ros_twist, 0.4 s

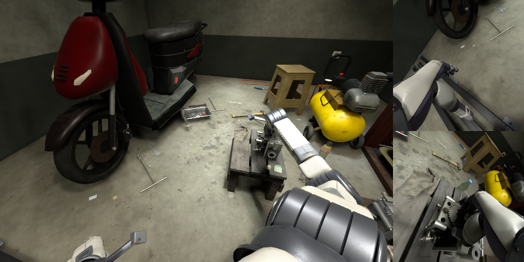R 352 -811 339, -1 -9 -100, 37 -92 8, 0, tips 18 35 106, 19 56 108, 6 43 70, -10 40 63, -21 40 56. L 382 11 347, 0 0 -100, -100 0 0, 96, tips 15 12 123, 21 -106 124, 4 -106 125, -13 -107 122, -28 -104 102. Base. Camera 113 -61 887, 58 -56 -59, -69 -72 0

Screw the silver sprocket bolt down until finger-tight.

right_twist: {linear: {x: -0.003, y: 0.005, z: 0.000}, angular: {x: -0.02, y: -0.18, z: -1.85}}
right_gripper: {position: 0.000}
right_thumb: {thumb_x: 0.002, thumb_y: 0.004, thumb_z: 0.000}
right_index: {index_x: 0.003, index_y: -0.003, index_z: 0.000}
right_middle: {middle_x: 0.000, middle_y: 0.002, middle_z: -0.007}
right_ring: {ring_x: 0.000, ring_y: 0.002, ring_z: -0.004}
right_little: {little_x: -0.001, little_y: 0.003, little_z: -0.003}
left_twist: {linear: {x: 0.000, y: 0.000, z: 0.000}, angular: {x: 0.00, y: 0.00, z: 0.00}}
left_gripper: {position: 0.096}
left_thumb: {thumb_x: 0.000, thumb_y: 0.000, thumb_z: 0.000}
left_index: {index_x: 0.000, index_y: 0.000, index_z: 0.000}
left_middle: {middle_x: 0.000, middle_y: 0.000, middle_z: 0.000}
left_ring: {ring_x: 0.000, ring_y: 0.000, ring_z: 0.000}
left_little: {little_x: 0.000, little_y: 0.000, little_z: 0.000}
cmd_vel: {linear: {x: 0.000, y: 0.000}, angular: {z: 0.000}}
